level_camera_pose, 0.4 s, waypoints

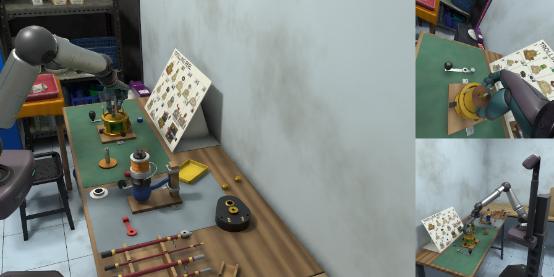R -344 676 1472, -4 100 1, 23 0 97, 52, tips 15 13 125, 24 80 126, 6 80 125, -10 43 56, -22 41 51. Base. Camera 794, 1 48 88, 100 -3 0
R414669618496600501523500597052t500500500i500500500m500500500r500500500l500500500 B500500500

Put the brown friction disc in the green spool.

R414672618496600501523500597038t501508499i500495499m500496499l501500500
